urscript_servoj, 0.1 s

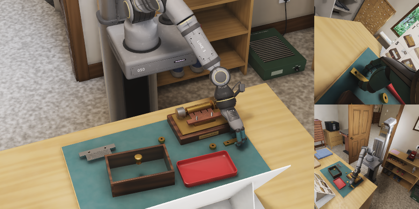R joints -4 49 16 88 -70 18 75, 606 142 23, 0 3 -100, 100 0 0, 22, tips 13 24 104, 20 60 105, 5 58 104. Torso joints 557. Base. Camera 1693 -472 1221, -73 23 -65, 33 94 -3
servoj([-0.0669, 0.8560, 0.2756, 1.5346, -1.2256, 0.3103, 1.3053])
rq_move(185)
set_thumb([0.013, 0.024, 0.104])
set_index([0.020, 0.060, 0.105])
set_middle([0.005, 0.058, 0.104])
set_torso([0.557])
set_base([0.000, 0.000, 0.0000])

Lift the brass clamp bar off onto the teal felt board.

servoj([0.0930, 0.7861, 0.4534, 1.5626, -1.0947, 0.3468, 1.0339])
rq_move(16)
set_thumb([0.013, -0.010, 0.104])
set_index([0.020, 0.089, 0.105])
set_middle([0.005, 0.089, 0.105])
